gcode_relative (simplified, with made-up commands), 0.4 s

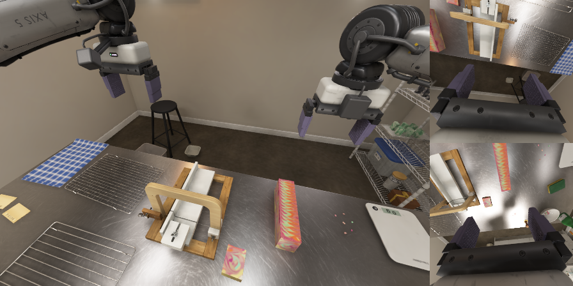R 592 -134 449, 0 0 -100, 0 -100 0, 94. L 565 307 498, 0 0 -100, 0 100 0, 94. Base. Camera 244 23 651, 75 21 -62, 27 -96 0

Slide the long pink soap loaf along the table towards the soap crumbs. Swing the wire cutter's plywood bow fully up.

T1 G91 G1 X2.3 Y-0.4 Z-10.9
T2 G91 G1 X-2.2 Y1.4 Z-5.9 A-0.1 B0.6 C2.0 S54.0
M100 (base) 1.1 0.0 0.0
